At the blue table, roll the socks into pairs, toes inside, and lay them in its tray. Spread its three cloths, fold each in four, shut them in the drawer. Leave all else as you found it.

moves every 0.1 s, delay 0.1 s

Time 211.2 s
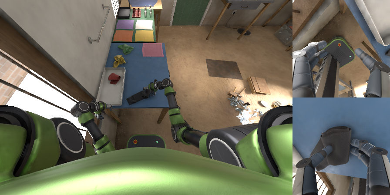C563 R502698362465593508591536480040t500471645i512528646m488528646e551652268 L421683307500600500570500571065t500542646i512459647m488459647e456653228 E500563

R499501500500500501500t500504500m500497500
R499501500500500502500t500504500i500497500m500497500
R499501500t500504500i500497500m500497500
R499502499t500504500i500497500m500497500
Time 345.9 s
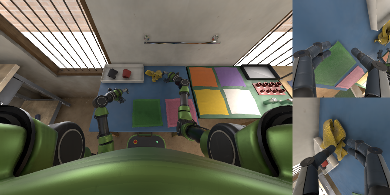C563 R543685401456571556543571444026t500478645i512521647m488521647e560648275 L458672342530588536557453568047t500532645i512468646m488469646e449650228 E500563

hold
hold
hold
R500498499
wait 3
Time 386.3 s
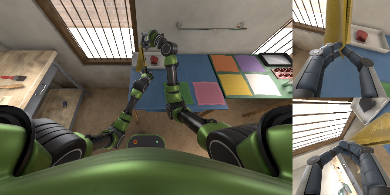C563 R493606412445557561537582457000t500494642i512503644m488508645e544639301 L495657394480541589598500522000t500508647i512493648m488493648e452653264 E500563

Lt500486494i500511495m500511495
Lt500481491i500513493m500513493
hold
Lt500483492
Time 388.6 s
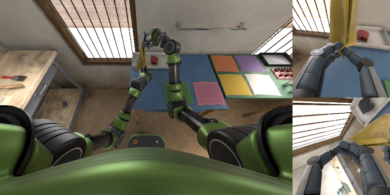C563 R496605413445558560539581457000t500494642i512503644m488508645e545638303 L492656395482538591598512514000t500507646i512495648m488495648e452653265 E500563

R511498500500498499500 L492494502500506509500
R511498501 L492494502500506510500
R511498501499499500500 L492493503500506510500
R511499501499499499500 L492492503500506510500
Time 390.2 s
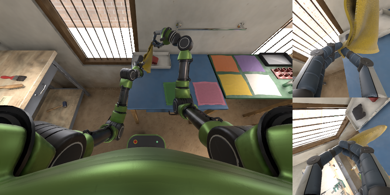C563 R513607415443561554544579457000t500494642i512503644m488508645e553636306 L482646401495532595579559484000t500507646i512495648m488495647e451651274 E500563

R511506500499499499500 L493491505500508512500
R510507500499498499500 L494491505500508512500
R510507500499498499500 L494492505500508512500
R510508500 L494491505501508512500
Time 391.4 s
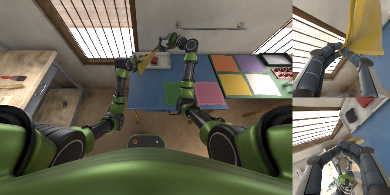C563 R526617415443564551548577457000t500494642i512503644m488508645e560636304 L479639407509533594539586467000t500507646i512495648m488495647e453647286 E500563

R507510500 L497493506500507511500
R506511499500499499500 L498493505500507510500
R505511499500498499500 L498492505500507510500
R504511499 L498493504500506510500
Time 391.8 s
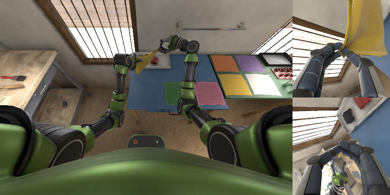C563 R529621415442565549549576458000t500494642i512503644m488508645e562636303 L478636410513534593524590464000t500507646i512495648m488495647e453645290 E500563

R504510499 L498493505501506510500
R504510499499499500500 L498494504501506509500
R504510499 L499494504500506509500
R504510499499499499500 L499494504500505508500
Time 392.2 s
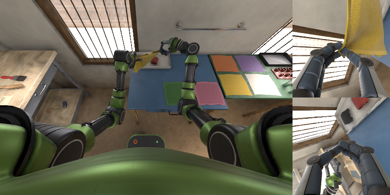C563 R530625415442566548551575458000t500494642i512503644m488508645e562637303 L478634412516535592511592463000t500507646i512495647m488495647e454643293 E500563

R503510498 L499493504500505508500
R503509498500499499500 L499494504500505508500
R502508498 L500494504500505508500
R502507499500499500500 L500495503500504507500
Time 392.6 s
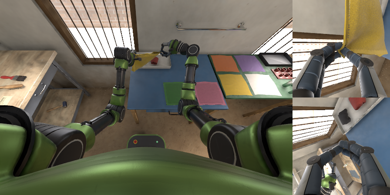C563 R532629415442567547552575458000t500494642i512503644m488508645e563637302 L477632413518537591499593463000t500507646i512495647m488495647e454641296 E500563

R501505499
hold
hold
hold
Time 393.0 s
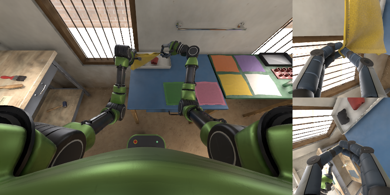C563 R532631415441567546552575458000t500494642i512503644m488508645e563637302 L477632414519538591492592463000t500507646i512495647m488495647e455640298 E500563

hold
hold
hold
hold
hold
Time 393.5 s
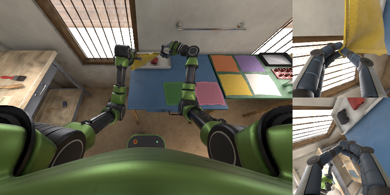C563 R532631415441567546552575458000t500494642i512503644m488508645e563637302 L478632414519538591492593463000t500507646i512495647m488495647e455640298 E500563

hold
hold
hold
L500499500498498498500
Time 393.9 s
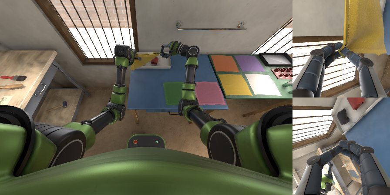C563 R532631415441567546552575458000t500494642i512503644m488508645e563637302 L478632414519538591492593463000t500507646i512495647m488495647e455640298 E500563

L500499500495496495500t500487494i500510495m500510495
L501499500491493492500t500489495i500508496m500508496
L501499500489491490500t500491496i500507497m500507497
L501499500488490489500t500492497m500506498
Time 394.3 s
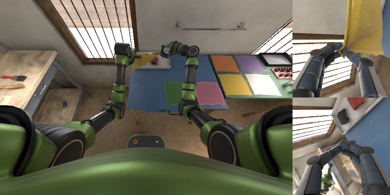C563 R532631415441567546552575458000t500494642i512503644m488508645e563637302 L478632415517543589500590456000t500507646i512495647m488495647e455638300 E500563

L500499501488490488500i500506498
L500499501488490488500t500493498m500505498
L500499501488489488500i500505498
L501499500488490488500t500494498
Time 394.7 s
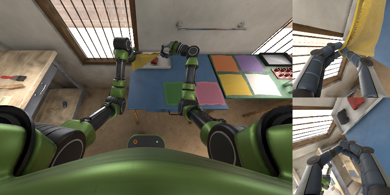C563 R532631415441567546552575458000t500494642i512503644m488508645e563637302 L478632415513554583518581445000t500507647i512494648m488494648e455634306 E500563

L501499500488490488500
L500499500489491489500
L500499500491493491500
L500499500494495494500m500505498
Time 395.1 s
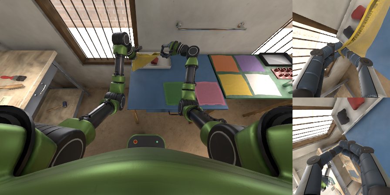C563 R532631415441567546552575458000t500494642i512503644m488508645e563637301 L478632415511563577536569437000t500507647i512494648m488494648e455630310 E500563

Li500505498
hold
hold
hold
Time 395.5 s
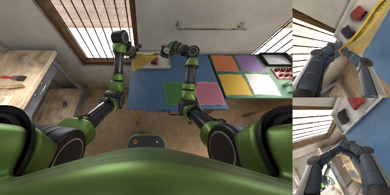C563 R532631415441567546552575458000t500494642i512503644m488508645e563637301 L478632416511566574541565436000t500507647i512494648m488494648e455629312 E500563

hold
hold
hold
hold
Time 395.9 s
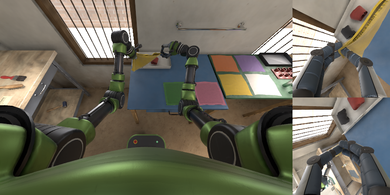C563 R532631415441567546552575458000t500494642i512503644m488508645e563637301 L478632416511566574541565436000t500507647i512494648m488494648e455629312 E500563

hold
Lt500495498
hold
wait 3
R499504497 L500502498501502502500
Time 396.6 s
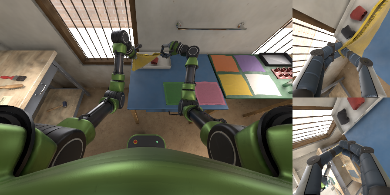C563 R532631415441567546552575458000t500494642i512503644m488508645e563637301 L478632416511566574540565436000t500507647i512494648m488494648e455629312 E500563

R499510496500500499500 L500505497502503505500
R499515495 L500508496503504507500
R500517494499500499500 L500509495504505507500
R500518493 L500510494504505507500
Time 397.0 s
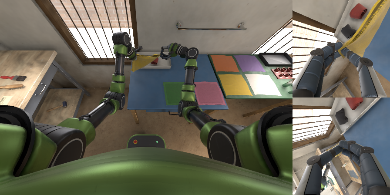C563 R532635414442567546553574458000t500494642i512503644m488508645e563638300 L478634415510565576534569436000t500507647i512494648m488494648e455630311 E500563

R500519492 L499511493504505508500
R499519491 L499513492504505509500
R499519490500499499500 L499513491505506509500
R499519489 L500514490505506509500
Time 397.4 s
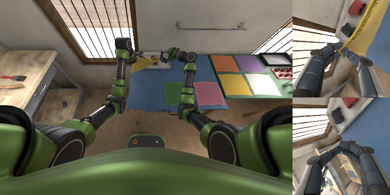C563 R532642412442568545553574458000t500494642i512503644m488508645e562641297 L478639413509562578523575438000t500507647i512494648m488494648e456633307 E500563

R500519488 L500515490505506509500
R500520486499500499500 L500516489503505508500
R500520485 L499517488502505506500
R499520484499499499500 L499519486501504505500
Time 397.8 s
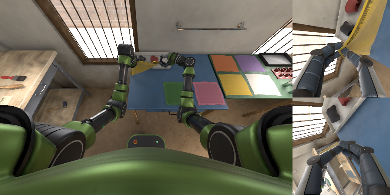C563 R532649408443569545554573458000t500494642i512503644m488508645e562643292 L478644410508559580511580441000t500507647i512494648m488494648e456638301 E500563

R499520482499499499500 L499520483501503504500
R499520480499499499500 L500521481500503503500
R500520479499499499500 L500523479500503503500
R500520478 L499523478500504503500
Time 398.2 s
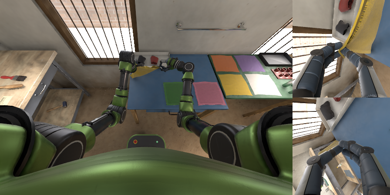C563 R532656402443570543555572457000t500494642i512503644m488508645e561646287 L478651404509559580505580441000t500507647i512494648m488494648e456642295 E500563

R500520478499499499500 L499524476501504504500
R499520477 L499524475500504504500
R499520476499499499500 L500525474500503503500
R500520476 L500524474500503503500
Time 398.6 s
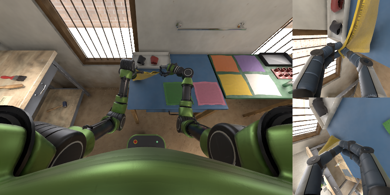C563 R529663395443571541557571458000t500494642i512503644m488508645e559649281 L475660397509559580499581441000t500507647i512494648m488494648e453647286 E500563

R500520477500499499500 L500525473500503503500
R500519477499499499500 L499523474500503503500
R499519477499499498500 L499523475500503503500
R499519477499499498500 L499522476500503502500
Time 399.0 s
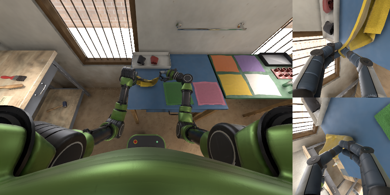C563 R529671388443572540558570458000t500494642i512503644m488508645e558652273 L475669388510559580494581441000t500507647i512494648m488494648e451651276 E500563

R499519477499499498500 L499522476499502501500
R500518478499499498500 L499521476498501501500
R500518478499498499500 L500520476498501501500
R500518478499498499500 L500520476498501501500
